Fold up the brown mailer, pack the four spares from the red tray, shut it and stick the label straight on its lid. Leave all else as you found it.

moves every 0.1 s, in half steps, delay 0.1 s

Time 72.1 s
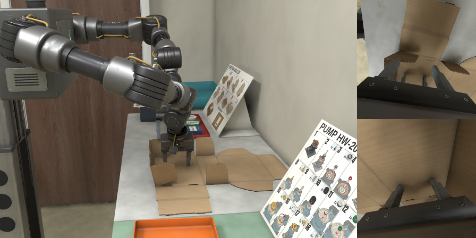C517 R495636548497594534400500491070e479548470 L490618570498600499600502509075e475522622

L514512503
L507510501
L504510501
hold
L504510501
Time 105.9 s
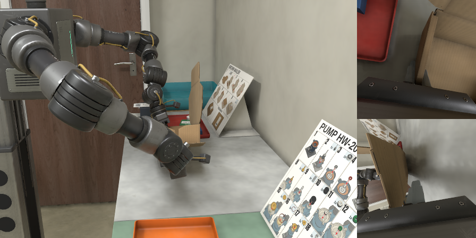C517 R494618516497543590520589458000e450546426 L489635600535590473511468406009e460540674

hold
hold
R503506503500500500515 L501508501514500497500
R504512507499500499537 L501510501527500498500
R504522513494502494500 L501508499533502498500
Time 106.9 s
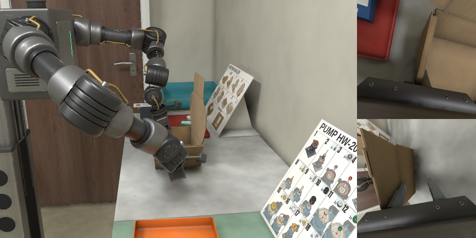C517 R494627524506556583527579445062e454549430 L489635600532595502511498401009e471534650

R504470530482506485500
R506454523493504493512
R503460523
R499472538500500500483
R492478565489504500500e546486545
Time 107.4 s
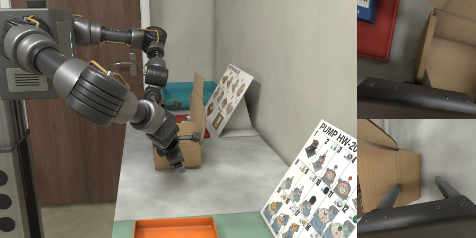C517 R495620531517566573532567433095e457545431 L489635600533595501511497401009e471534650

R486482585475510497474
R485502578466512497500
R490526550463514497495 L504508493
R500538523465514496500
R507546510465512496491
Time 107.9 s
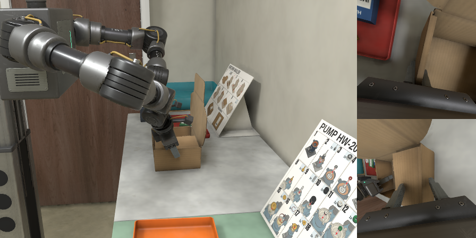C517 R493619546523580556527550417062e471541448 L489635601531595504511500401009e471534649

R514546500463512497500
R516552498463514497490
R520552494463514497490
R518538493466512497490 L506506494
R517520489467512496484
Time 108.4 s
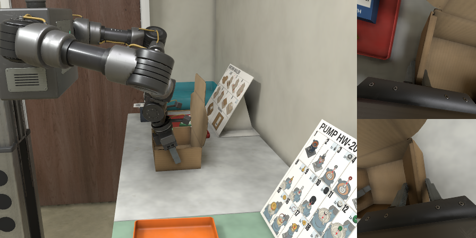C517 R495629545531592524517519403044e482539472 L489635601531595504512500401009e471534649

R514508489473510496490
R513504490484506499490e507486544
R508502486493504499490
R506500483497502500490
R504498484497502500490
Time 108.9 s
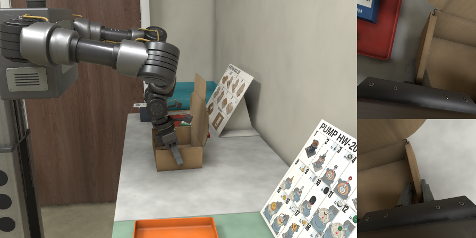C517 R498630543534594505511502401024e486536486 L489635601531595504513500401009e471534648

R503496489494502500490
R503494494494502500491
R503496497494502500493
R501498499497502500494
R503500500499502501495
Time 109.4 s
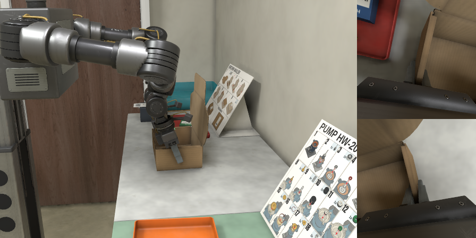C517 R498629541534594504511500401010e486535485 L489635600532595503512499401009e471534648

R503500500500502500495
R501500501
hold
R501502501501502501509
R501508501
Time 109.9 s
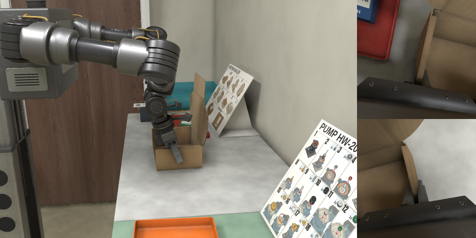C517 R498629541535594503511499401009e486535486 L489635600532595504512500401009e471534648

R501516501
R501526501
R501534501500502500509
R500538500
R500530500
